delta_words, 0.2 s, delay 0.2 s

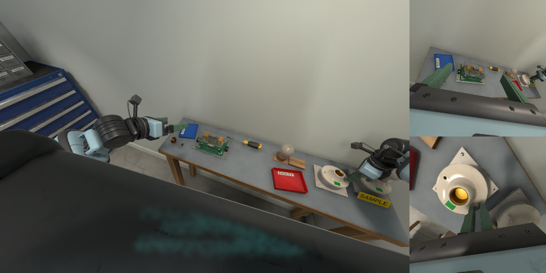R 643 570 256, 0 100 -1, 82 0 57, 13. L -117 360 386, 61 44 66, 79 -27 -55, 110. Base. Camera 641, 0 75 66, 100 0 0

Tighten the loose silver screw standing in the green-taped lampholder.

R right 1 down 6 away 5 ccw 53 tipleft 1 L right 0 B500500500
